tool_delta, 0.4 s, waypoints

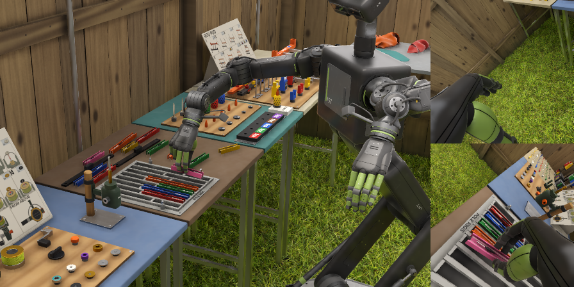R -86 885 1906, -8 100 4, -35 1 -94, 14, tips 15 32 124, 24 61 125, 6 61 126, -10 43 56, -22 42 51. L 357 695 1352, 0 100 0, 55 0 84, 96, tips 15 12 123, 21 -106 124, 4 -106 125, -13 -107 122, -28 -104 102. Base. Camera 1753, 1 39 92, 100 -1 0

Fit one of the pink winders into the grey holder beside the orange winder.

R500505518501499511487t501511497i499495498m500494498r500500500l500500500 L500500500500500500500 B500500500
